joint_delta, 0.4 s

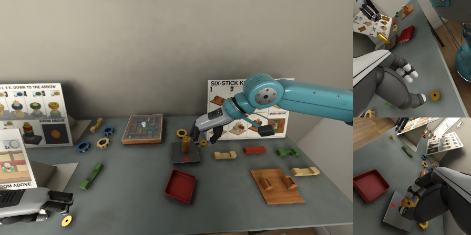R joints 101 68 -84 131 99 -57 -8, 401 -173 168, 0 0 -100, 35 94 0, 18, tips 16 29 124, 24 63 126, 6 62 125. L joints 69 93 -71 131 114 -54 -56, 333 289 89, 1 -1 -100, -14 99 -1, 38, tips 15 -21 124, 23 -73 126, 6 -73 126. Torso joints 238. Base. Head -14 41. Camera 178 -20 500, 73 -18 -66, -24 -97 0

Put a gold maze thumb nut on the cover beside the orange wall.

R501500500500500499501485t501510497i499494498m500496499 L456493463480482541442500t500500500i500500500m500500500 B500500500
